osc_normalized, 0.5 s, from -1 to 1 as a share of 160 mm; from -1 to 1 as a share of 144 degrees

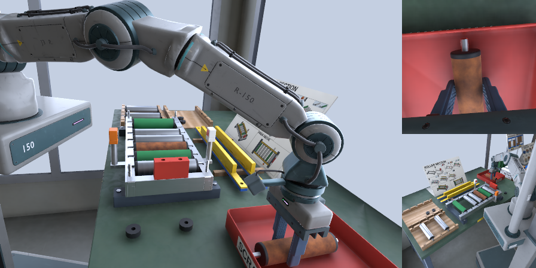R 748 -164 21, 1 0 -100, -38 92 0, 39. Base. Camera 601 -544 367, -7 94 -34, 99 11 9

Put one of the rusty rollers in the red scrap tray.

[-0.001, -0.003, 0.005, 0.000, 0.001, 0.000, 0.03, 0.000, 0.000, 0.000]
